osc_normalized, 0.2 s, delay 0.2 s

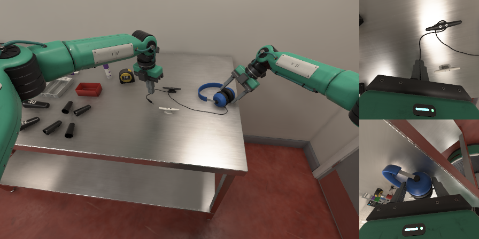R 748 -208 889, -7 58 -81, -74 -57 -34, 69. L 742 133 912, 0 -1 -100, -47 -88 1, 0. Camera 136 1 1401, 67 1 -75, 1 -100 0

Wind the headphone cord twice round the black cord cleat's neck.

[0.000, -0.003, -0.001, 0.000, 0.000, 0.000, -0.08, 0.003, -0.056, -0.102, 0.000, 0.007, -0.009, 1.00]
